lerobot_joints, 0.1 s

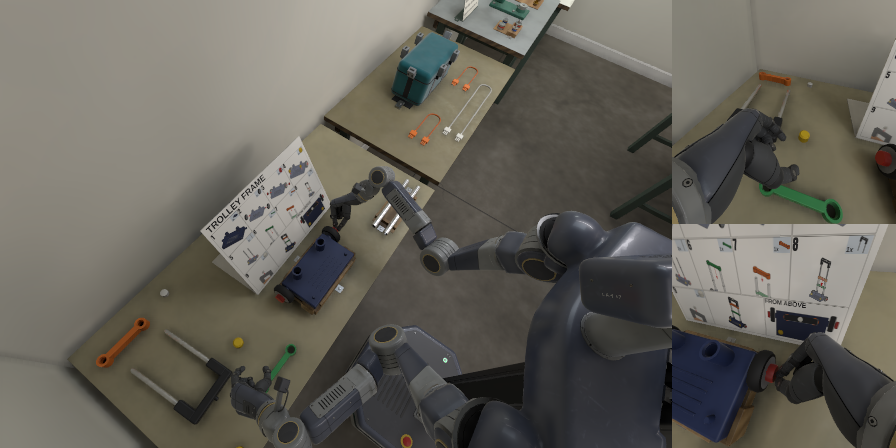R joints 5 36 15 64 28 -87 -1, 574 -171 48, -28 60 -75, 95 5 -31, 0, tips 14 37 123, 17 48 125, 7 44 68, -10 41 61, -22 40 55. L joints -29 38 94 103 12 -85 -22, 490 332 92, 36 -53 -77, -82 -57 1, 27, tips 16 -18 124, 15 -76 125, 7 -44 74, -10 -40 66, -21 -39 59. Torso joints 521. Base. Camera 346 328 1016, 21 -45 -87, -81 -57 10
{"right_j1.pos": 4.5, "right_j2.pos": 35.9, "right_j3.pos": 14.9, "right_j4.pos": 63.7, "right_j5.pos": 27.7, "right_j6.pos": -86.7, "right_j7.pos": -0.7, "right_grip.pos": 0, "right_thumb_x.pos": 13.9, "right_thumb_y.pos": 37.2, "right_thumb_z.pos": 123.0, "right_index_x.pos": 17.3, "right_index_y.pos": 48.3, "right_index_z.pos": 124.6, "right_middle_x.pos": 6.5, "right_middle_y.pos": 43.6, "right_middle_z.pos": 68.3, "right_ring_x.pos": -10.3, "right_ring_y.pos": 41.2, "right_ring_z.pos": 60.7, "right_little_x.pos": -21.6, "right_little_y.pos": 39.8, "right_little_z.pos": 54.9, "left_j1.pos": -29.0, "left_j2.pos": 38.1, "left_j3.pos": 93.8, "left_j4.pos": 102.8, "left_j5.pos": 12.1, "left_j6.pos": -85.1, "left_j7.pos": -21.7, "left_grip.pos": 28, "left_thumb_x.pos": 15.5, "left_thumb_y.pos": -17.6, "left_thumb_z.pos": 124.3, "left_index_x.pos": 15.0, "left_index_y.pos": -75.8, "left_index_z.pos": 124.9, "left_middle_x.pos": 6.5, "left_middle_y.pos": -43.6, "left_middle_z.pos": 74.1, "left_ring_x.pos": -9.8, "left_ring_y.pos": -40.4, "left_ring_z.pos": 65.7, "left_little_x.pos": -21.2, "left_little_y.pos": -38.6, "left_little_z.pos": 59.1, "t1.pos": 521.3, "forward.pos": 0.0, "left.pos": 0.0, "turn_left.pos": 0.0}

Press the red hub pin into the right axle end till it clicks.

{"right_j1.pos": 5.6, "right_j2.pos": 36.4, "right_j3.pos": 15.1, "right_j4.pos": 62.7, "right_j5.pos": 28.4, "right_j6.pos": -86.9, "right_j7.pos": -1.6, "right_grip.pos": 0, "right_thumb_x.pos": 14.8, "right_thumb_y.pos": 41.2, "right_thumb_z.pos": 121.7, "right_index_x.pos": 18.3, "right_index_y.pos": 50.9, "right_index_z.pos": 124.4, "right_middle_x.pos": 6.5, "right_middle_y.pos": 43.6, "right_middle_z.pos": 68.4, "right_ring_x.pos": -10.5, "right_ring_y.pos": 41.4, "right_ring_z.pos": 60.6, "right_little_x.pos": -20.6, "right_little_y.pos": 39.8, "right_little_z.pos": 55.5, "left_j1.pos": -29.5, "left_j2.pos": 38.1, "left_j3.pos": 93.9, "left_j4.pos": 103.1, "left_j5.pos": 12.0, "left_j6.pos": -84.9, "left_j7.pos": -21.6, "left_grip.pos": 28, "left_thumb_x.pos": 15.6, "left_thumb_y.pos": -17.7, "left_thumb_z.pos": 124.3, "left_index_x.pos": 15.1, "left_index_y.pos": -75.2, "left_index_z.pos": 124.9, "left_middle_x.pos": 6.6, "left_middle_y.pos": -43.5, "left_middle_z.pos": 73.6, "left_ring_x.pos": -9.8, "left_ring_y.pos": -40.4, "left_ring_z.pos": 65.9, "left_little_x.pos": -21.6, "left_little_y.pos": -38.9, "left_little_z.pos": 58.2, "t1.pos": 521.4, "forward.pos": 0.0, "left.pos": 0.2, "turn_left.pos": 0.1}
